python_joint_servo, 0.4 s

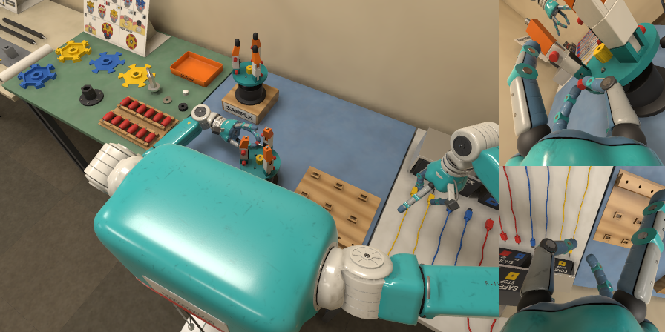R joints 64 92 -50 119 103 -93 -11, 375 -386 225, 0 1 -100, 56 83 1, 24, tips 0 -18 123, 96 0 108, 0 19 124, -96 0 108. L joints 18 28 -14 93 -63 75 -170, 408 120 119, -8 -100 -2, -100 8 -5, 8, tips 0 10 123, 75 0 122, 0 -11 123, -76 0 121. Torso joints 436. Base. Camera -176 -183 932, 50 28 -82, 46 -89 -2
right.servo_j([1.123, 1.598, -0.872, 2.073, 1.801, -1.624, -0.198])
right.gripper.move(0.024)
right.move_thumb(0.000, -0.018, 0.123)
right.move_index(0.096, 0.000, 0.108)
right.move_middle(0.000, 0.019, 0.124)
right.move_ring(-0.096, 0.000, 0.108)
left.servo_j([0.318, 0.487, -0.243, 1.630, -1.096, 1.313, -2.975])
left.gripper.move(0.008)
left.move_thumb(0.000, 0.010, 0.123)
left.move_index(0.075, 0.000, 0.122)
left.move_middle(0.000, -0.011, 0.123)
left.move_ring(-0.076, 0.000, 0.121)
torso.move(0.436)
base.move(0.000, 0.000, 0.000)

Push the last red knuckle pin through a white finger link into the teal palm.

right.move_thumb(0.000, -0.019, 0.123)
right.move_index(0.096, 0.000, 0.109)
left.servo_j([0.320, 0.481, -0.249, 1.634, -1.102, 1.304, -2.971])
left.gripper.move(0.000)
left.move_thumb(0.000, 0.002, 0.118)
left.move_index(0.075, 0.000, 0.121)
left.move_middle(0.000, 0.002, 0.117)
left.move_ring(-0.075, 0.000, 0.121)
